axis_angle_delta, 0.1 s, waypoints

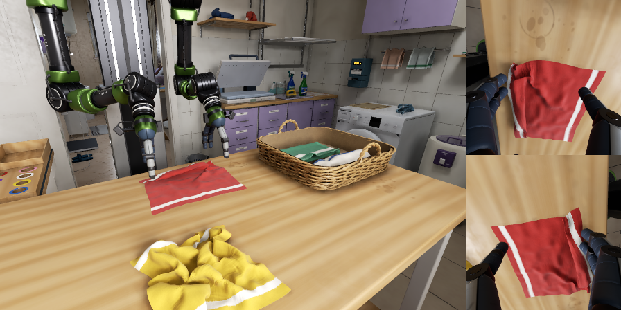R 414 -43 968, 3 -1 -100, -99 14 -3, 116, tips 0 -66 146, 12 67 147, -12 66 147. L 386 195 969, 3 0 -100, 100 7 3, 114, tips 0 66 146, 12 -65 147, -12 -65 147. Base. Camera 1123 -159 1263, -81 46 -36, 50 87 0

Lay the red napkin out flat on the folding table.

right position: 1.2 0.1 -0.6; rotation: 0.10 0.15 0.98 3.0; gripper: 12.1; thumb: 0.0 -0.4 -0.1; index: 0.0 0.2 0.0; middle: 0.0 0.3 0.0
left position: 1.8 0.1 -0.6; rotation: 0.00 -0.88 -0.47 1.5; gripper: 12.1; thumb: 0.0 0.4 -0.1; index: 0.0 -0.4 -0.1; middle: 0.0 -0.4 -0.1
base: 0.0 -0.1 0.0
